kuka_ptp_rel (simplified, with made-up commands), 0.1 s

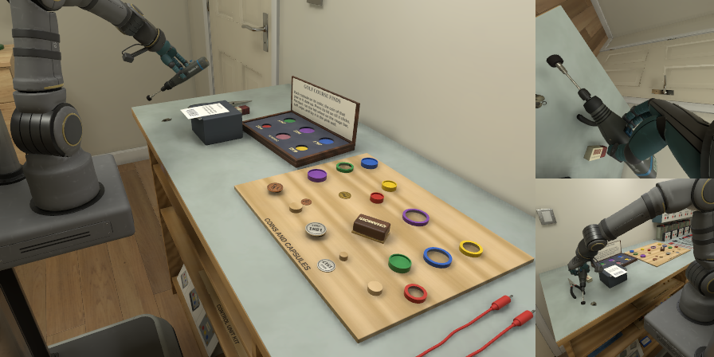R joints -57 8 -6 108 -47 32 11, 422 313 133, 49 -36 -79, 50 86 -8, 30, tips 13 18 104, 19 60 105, 3 61 105. Torso joints 475. Base. Camera 135 -854 456, 37 78 -50, 90 -43 0

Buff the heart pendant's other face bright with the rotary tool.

PTP_REL {A1 3.97, A2 2.94, A3 3.34, A4 -3.61, A5 8.69, A6 -0.01, A7 -9.04}
GRIP(14.8)
